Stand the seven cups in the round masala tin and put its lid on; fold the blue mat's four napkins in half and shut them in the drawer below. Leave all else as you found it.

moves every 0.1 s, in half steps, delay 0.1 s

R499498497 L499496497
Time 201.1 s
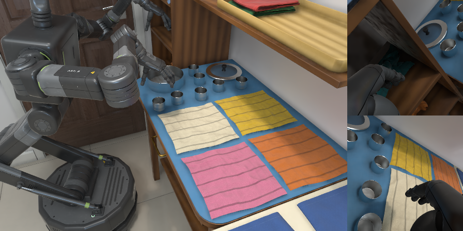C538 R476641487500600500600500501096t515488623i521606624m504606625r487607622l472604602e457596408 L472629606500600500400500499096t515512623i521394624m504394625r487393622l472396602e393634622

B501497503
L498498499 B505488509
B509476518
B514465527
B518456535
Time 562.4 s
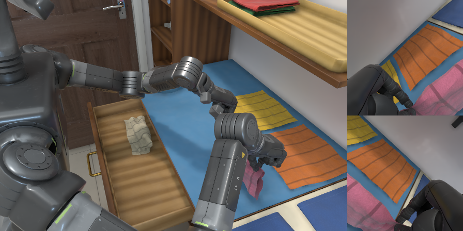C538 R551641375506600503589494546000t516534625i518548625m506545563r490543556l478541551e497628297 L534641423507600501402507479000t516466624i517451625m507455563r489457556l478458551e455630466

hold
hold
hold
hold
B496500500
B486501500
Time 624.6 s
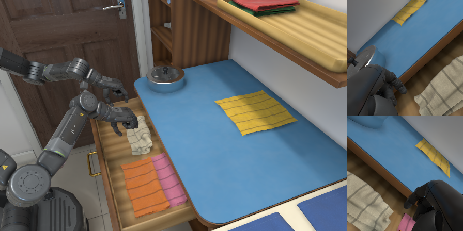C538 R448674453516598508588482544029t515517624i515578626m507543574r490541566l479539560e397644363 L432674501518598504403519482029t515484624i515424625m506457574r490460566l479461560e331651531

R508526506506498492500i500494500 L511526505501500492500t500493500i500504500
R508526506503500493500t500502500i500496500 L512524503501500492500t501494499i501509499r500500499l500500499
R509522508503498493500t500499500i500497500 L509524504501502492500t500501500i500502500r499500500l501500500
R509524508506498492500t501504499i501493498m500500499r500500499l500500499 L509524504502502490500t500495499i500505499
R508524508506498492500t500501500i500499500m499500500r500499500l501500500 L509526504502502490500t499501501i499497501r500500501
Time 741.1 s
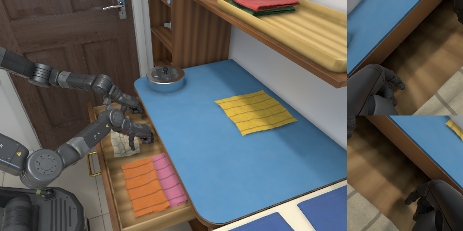C538 R458701462503600501588497547049t515503625i515590626m506544575r490541566l479539560e399645379 L442701507503600501401503485048t515497625i515410625m506457574r490460566l478461559e341650525

R496494498 L496494498
R496492498 L494492498
R494490498 L494490498
R493490497 L494490498
R493488497 L494488498
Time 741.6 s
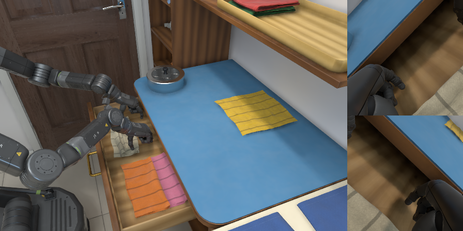C538 R457700461503600501588497547049t515503625i515590626m506544575r490541566l479539560e400644377 L442700507503600501401503485048t515497625i515410625m506457574r490460566l479461560e340650526

R494488498 L493488497
R494490498 L493490497
R493490497 L494490498
R493490497 L494488498
R494488498 L493488497
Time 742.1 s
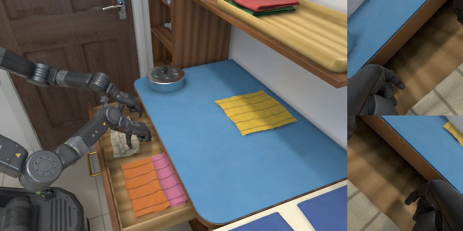C538 R455697461503600501588497547049t515503625i515590626m506544575r490541566l479539560e400644376 L440697506503600501401503485048t515497625i515410625m506457574r490460566l479461560e339650527

R494488498 L493490497
R493488497 L494490498
R493490497 L494490498
R493490497 L493488497
R494490498 L493488497
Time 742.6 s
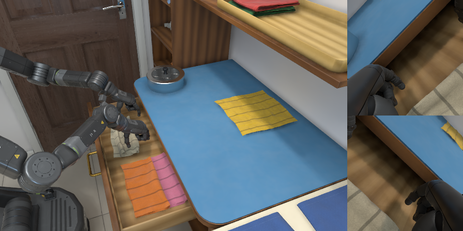C538 R454695460503600501588497547049t515503625i515590626m506544575r490541566l479539560e400644375 L439695506503600501401503485048t515497625i515410625m506457574r490460566l479461560e338650528

R493486497 L491488496
R485480494 L485482494500498500500
R479472489 L480472491
R474464485500502500500 L472462488500496500500
R470458483500504500500 L469458487
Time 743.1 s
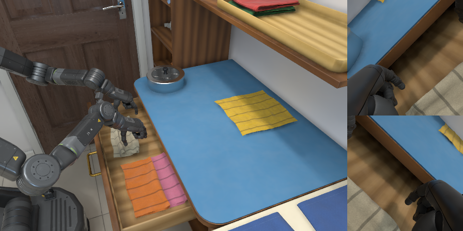C538 R450690459503600501588497547049t515503625i515590626m506544575r490541566l479539560e400644371 L435690504503600501401503484048t515497625i515410625m506457574r490460566l479461560e336650530

R469456480500504500500 L467456486500496500500
R468458482500504500500 L469458487
R474466485 L472464488499498502500
R481474490499502502500 L480474491499498502500
R490486493 L489486495
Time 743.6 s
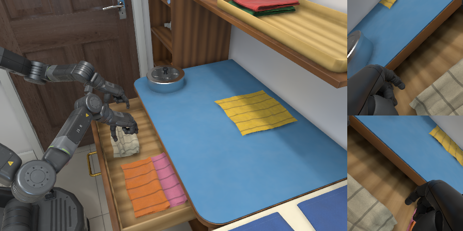C538 R443680454503600501590496544049t515503625i515590626m506544575r490541566l479539560e400643366 L427680501503600501402503481048t515497625i515410625m506457574r490460566l479461560e333650532

hold
hold
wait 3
L501498498
hold
hold
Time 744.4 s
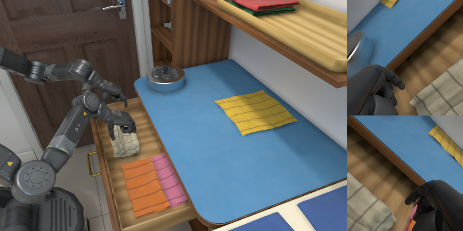C538 R442679454503600501590497544049t515503625i515590626m506544575r490541566l479539560e400643366 L427679501503600501402503481048t515497625i515410625m506457574r490460566l479461560e333650532

hold
R504490502501500498500 L503490499501500498500
R508482501502500496500 L508482501500500496500
R516470503505500493500e512486498 L514470504501500492500
R520462504506500492500 L519462506502500490500
R522458505504500491500 L521458507502500490500e517484507
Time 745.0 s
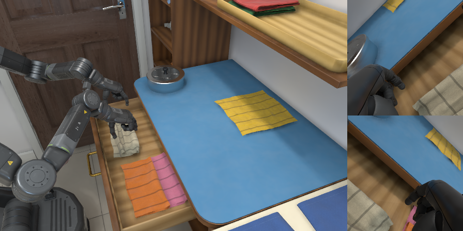C538 R445675455506600503590493544049t515503625i515590626m506544575r490541566l479539560e402640366 L429675501507600501402507481048t515497625i515410625m506457574r490460566l479461560e335649532

R521456507504500491500 L521456507502500490500
R521458507504500491500 L521458507502500490500
R522460505506500492500 L521458507502500490500
R516468503505500493500 L515468504501500492500
R510478502502500494500 L510478502
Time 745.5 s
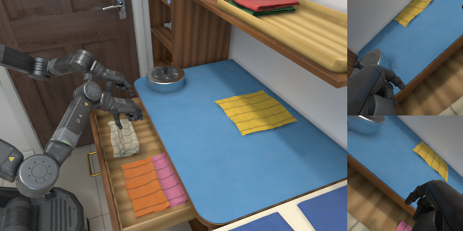C538 R452664456514599507589484543049t515503625i515590626m506544575r490541566l479539560e404637367 L436664503516599503403516481048t515497625i515410625m506457574r490460566l479461560e339645533

R504486502 L504488500501500498500
L500494500501500498500
hold
hold
hold
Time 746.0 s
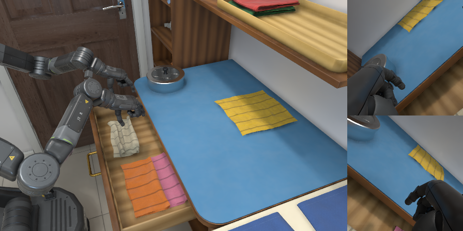C538 R453662457516598508588482543049t515503625i515590626m506544575r490541566l479539560e404637367 L437662504517598503403518481048t515497625i515410625m506457574r490460566l479461560e339645534

B501499500
B506497500
B514493500
B524488499
R505502498 B533483499
B541480499
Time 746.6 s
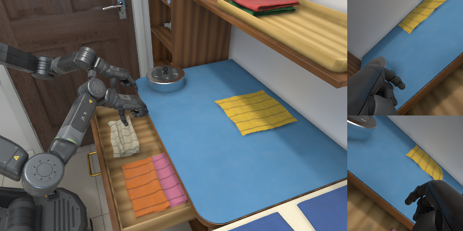C538 R460662455516598508588482543049t515503625i515590626m506544575r490541566l479539560e415637365 L445662502518598503403518481048t515497625i515410625m506457574r490460566l479461560e350645532

B548476499
B554473499
B557472499
B558472499
B558471499
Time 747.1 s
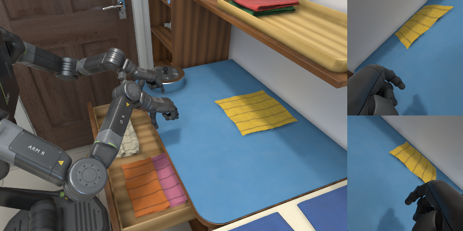C538 R493662450516598508589482543049t515503625i515590626m506544575r490541566l479539560e447637361 L477662497517598503403518482048t515497625i515410625m506457574r490460566l479461560e383645527

B556472499
B553473499
B548476499
B542479499
B535483500
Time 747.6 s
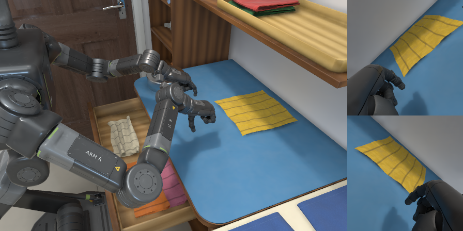C538 R525662445516598508589482542049t515503625i515590626m506544575r490541566l479539560e478637355 L510662492517598503403518482048t515497625i515410625m506457574r490460566l479461560e414645523

B525487500
B516492500
hold
hold
hold
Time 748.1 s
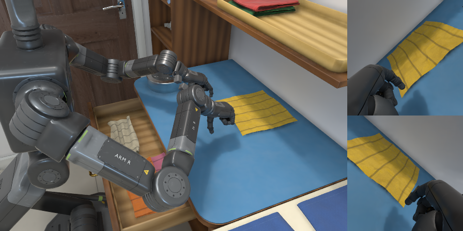C538 R536662443516598508589482542049t515503625i515590626m506544575r490541566l479539560e487637354 L521662490517598503403518482048t515497625i515410625m506457574r490460566l479461560e423645522

hold
hold
hold
hold
hold
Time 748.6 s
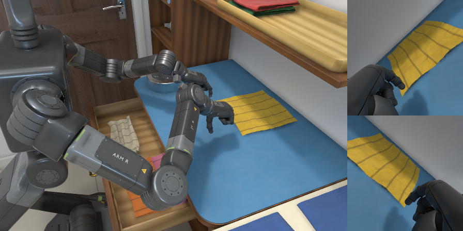C538 R536662444516598508589482542049t515503625i515590626m506544575r490541566l479539560e486637354 L520662491517598503403518482048t515497625i515410625m506457574r490460566l479461560e423645522

hold
L498498499
R500498500 L500498500
R510498502 L510498502
R521498507 L521498507
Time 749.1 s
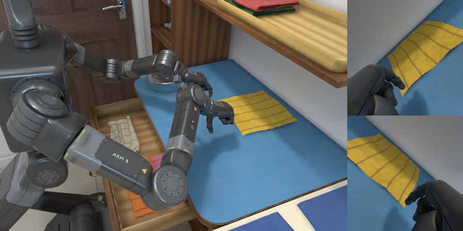C538 R537662444516598508589482542049t515503625i515590626m506544575r490541566l479539560e487637355 L521662491517598503403518482048t515497625i515410625m506457574r490460566l479461560e423645521

R542500514501500498500 L540500513501500498500
R559502521 L559500521
R568500525501500498500 L569500523502500496500
R572500524502500496500 L572500524
R570500524 L570500524500500496500
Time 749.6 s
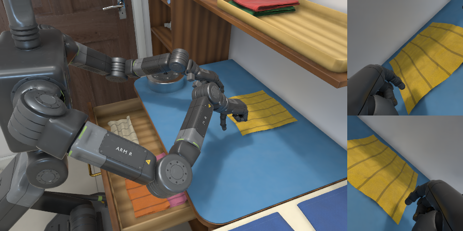C538 R553663449517598508589481542049t515503625i515590626m506544575r490541566l479539560e490633364 L537663496519598504403519482048t515497625i515410625m506457574r490460566l479461560e433641517

R565500521502500496500 L565500521
R548498516 L546500515
R528498510 L528498510501498498500
R512498503 L512496503
hold
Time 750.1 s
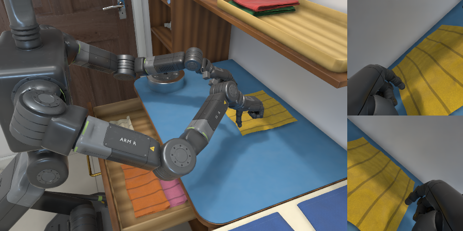C538 R564664453518598509588480542049t515503625i515590626m506544575r490541566l479539560e492630372 L549664500520598504404520481048t515497625i515410625m506457574r490460566l479461560e440636513

L498496499
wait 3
L497498501
hold
hold
L498498499
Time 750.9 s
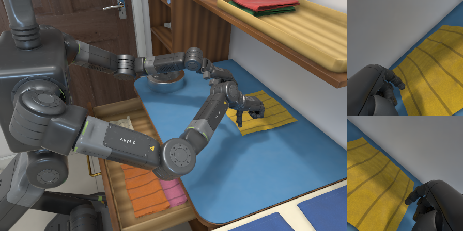C538 R564664453519598509588480542049t515503625i515590626m506544575r490541566l479539560e492630372 L549664500520598504404521481048t515497625i515410625m506457574r490460566l479461560e440637513

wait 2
R504502502 L501502503
R507506505 L507506505
R511512509501498498500e503492512 L512512507
R516516509 L516518509
R518518510 L516520509
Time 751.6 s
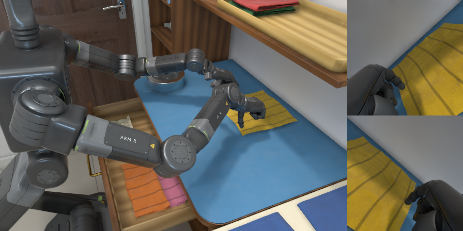C538 R567667455519598509588479543049t515503625i515590626m506544575r490541566l479539560e492629374 L551667502520598504404520481048t515497625i515410625m506457574r490460566l479461560e441636512

R513518510 L514518508
R510516507 L509514508
R505512504 L505512504
R502510501 L502510501
R498508499 L499508497
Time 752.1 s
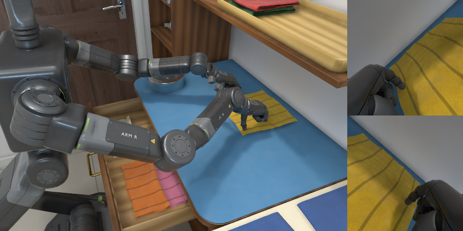C538 R570671457519598509588479543049t515503625i515590626m506544575r490541566l479539560e492629378 L554671504520598504404520481048t515497625i515410625m506457574r490460566l479461560e443636510

R499508497 L497506497
R496506498 L496506498
R494502498 L494504499
R491502496 L490502498
R483502493 L485502496
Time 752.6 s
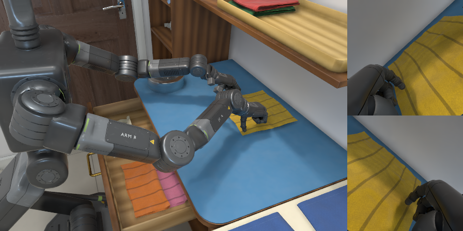C538 R569673456519598509588479543046t514506625i515590626m506544575r490541566l479539560e491630378 L553672503520598504404521481046t515494625i515410625m506457574r490460566l479461560e442636510

R475500492t501497500 L477502492t500503499
R472500490t501495500 L469502491t500505499
R468500488t501494500 L465502490t500506499e475514518
R461500485t501493499 L460502487t500507500
R453502482t501493499 L452502484
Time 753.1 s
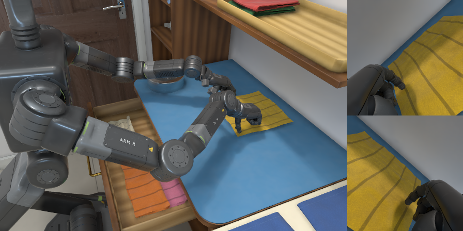C538 R562672454519598509588479543046t515506625i515590626m506544575r490541566l479539560e490634371 L546673501521598504404521481046t515494624i515410625m506457574r490460566l479461560e436640514

R448502480t501493499 L447502482500500500500t500507500
R447502482 L446502483
R447502482 L446502483t501507499
R447502482t500494499e489512465 L446504483t501507499
R447502482t500493499 L447504482t501507499
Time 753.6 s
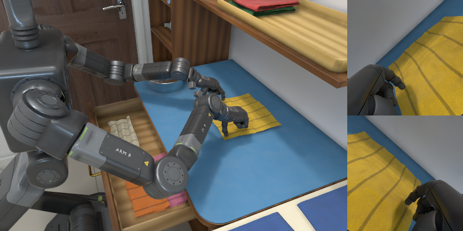C538 R549672450520598509588478543048t515504624i515590626m506544575r490541566l479539560e486639362 L533672497521598504404521482048t515496624i515410625m506457574r490460566l479461560e426646517

R448502480 L445504481
R447502482 L444504483
R447502482 L446502483
R447502482 L447504482t501507499
R450502481 L448504484
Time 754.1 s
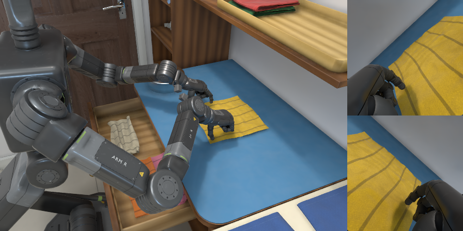C538 R535672445519598509588478543049t515503624i515590626m506544575r490541566l479539560e482643354 L519672492521598504404521481048t515496624i515410625m506457574r490460566l479461560e417650520

R457502484t500495500 L456502486e471504512
R468502488 L465502490
R481502494 L481502494
hold
Lt500504500
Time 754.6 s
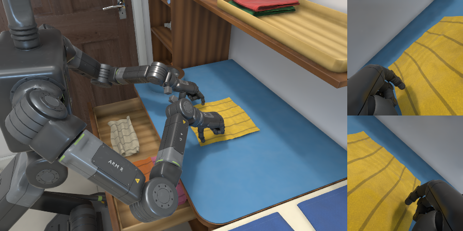C538 R529672443519598509588479543049t515503624i515590626m506544575r490541566l479539560e480644351 L513672490521598504404521481050t516498624i515410625m506457574r490460566l479461560e413650522

Lt500503500
Rt501496500 Lt500502500
R496498498 L496498498
R496494498t501496499 L496494498t500502500
R498486499 L498486499t501501500
R503478499 L499476502t500499500
R510476502499500502500t499502501 L507476503499500502500t499498500
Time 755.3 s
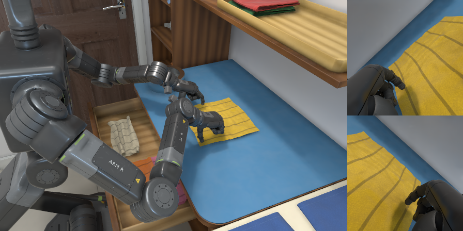C538 R528671443519598509588479543052t516500624i515590626m506544575r490541566l479539560e481643351 L513671490520598504404521481051t516499624i515410625m506457574r490460566l479461560e413650522

R517478505498500504500t499503501 L517480505498500504500
R527480509498500506500e523478517 L528482510499500506500
R533482510497500507500t500502500 L532482512499500508500
R535482510496500509500 L534482512498500510500
R531484509497500507500t500501500 L532484512499500508500
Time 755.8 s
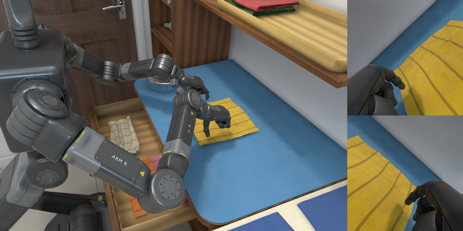C538 R535666445514599507589485543049t515503624i515590626m506544575r490541566l479539560e486638357 L519666492515599503403515481049t515498624i515410625m506457574r490460566l479461560e422646521

R523486508498500506500 L525486508499500506500
R515490504498500504500 L515490506
R508494501 L506494502499500502500
hold
hold
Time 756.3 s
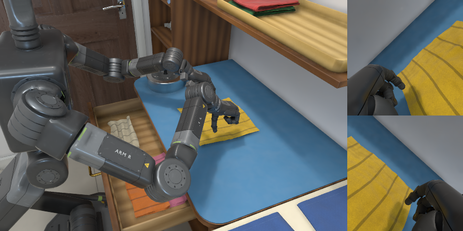C538 R540664446510599505589489544049t515503624i515590626m506544575r490541566l479539560e488636360 L524664494510599502402510481049t515497624i515410625m506457574r490460566l479461560e427643520

hold
hold
hold
R496498498
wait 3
R504506502499500502500 L504504500
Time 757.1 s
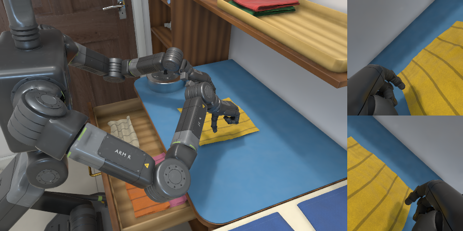C538 R540664446510599505589489544049t515503624i515590626m506544575r490541566l479539560e488636359 L524664494510599502402510481049t515497624i515410625m506457574r490460566l479461560e427643520

R508512501498500504500 L511512500498500504500
R515522504497500507500 L516522503499500508500
R522528505494500508500 L523528503499500508500
R520530504494500508500 L521528502499500508500
R516524503498500506500 L516522503499500506500
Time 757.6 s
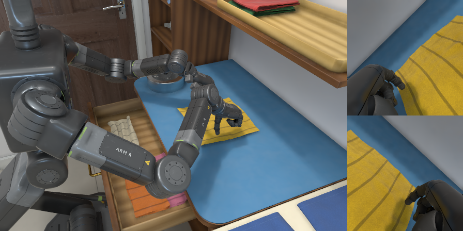C538 R544670447504600502590496544049t515503624i515590626m506544575r490541566l479539560e489635364 L528670495505600501402505481049t515497624i515410625m506457574r490460566l479461560e431643517

R509516499 L510516502
R502510501500500500500 L503512499
R498508499 L498508499
R498508499 L498508499
R498506499 L498506499
